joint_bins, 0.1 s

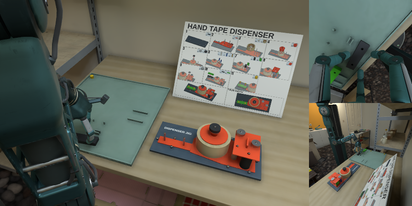R joints -89 -4 115 -23 -77 -146, 126 326 50, 0 0 -100, -59 -80 0, 60, tips 0 -38 152, 33 19 153, -33 19 153. Torso joints 730. Base. Camera 138 -265 614, 30 72 -63, 92 -39 -1

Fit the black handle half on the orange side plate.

128 128 127 128 130 129 100 128 129 128 126 127 128 129 127 128 128 128 128 128
